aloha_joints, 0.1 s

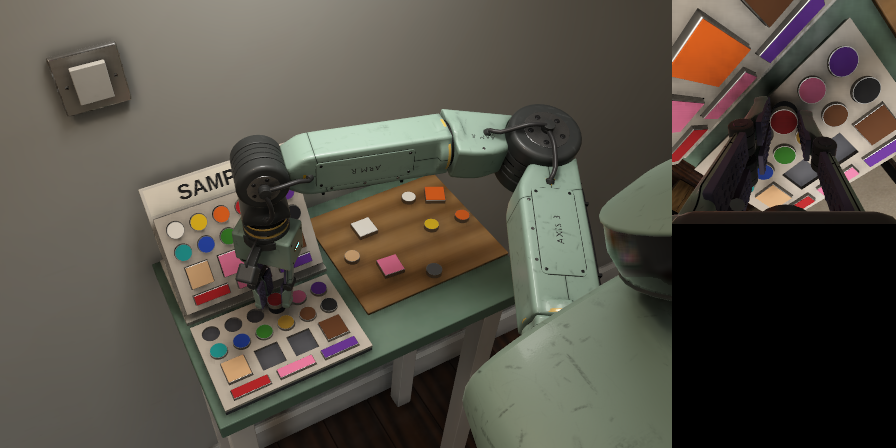R joints 41 102 -83 114 -76 91 -58, 650 128 47, 0 0 -100, -75 -66 0, 24. Torso joints 559. Base. Camera 63 354 833, 61 -35 -72, -51 -86 -1
[0.723, 1.781, -1.454, 1.984, -1.333, 1.590, -1.019, 0.20, 0.559, 0.000, 0.000, 0.000]

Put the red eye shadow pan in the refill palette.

[0.726, 1.772, -1.466, 1.990, -1.346, 1.582, -1.018, 0.15, 0.559, 0.000, 0.000, 0.000]
